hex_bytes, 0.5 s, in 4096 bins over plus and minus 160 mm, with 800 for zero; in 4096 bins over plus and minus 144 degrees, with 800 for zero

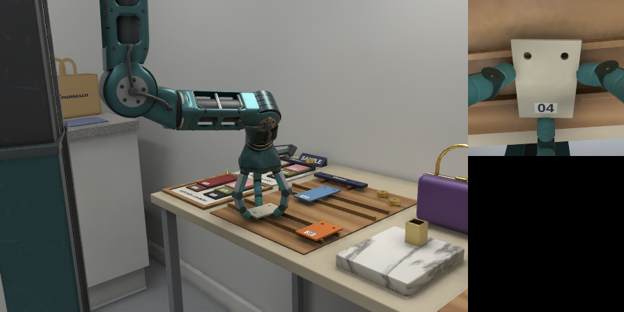R 45 369 976, 0 100 0, 5 0 -100, 60, tips 0 -39 152, 34 20 152, -32 19 152. Base. Camera 1193, -1 24 97, 100 4 0

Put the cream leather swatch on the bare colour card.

7FA7DB701800800800B278008008008008008007F4805806800800800
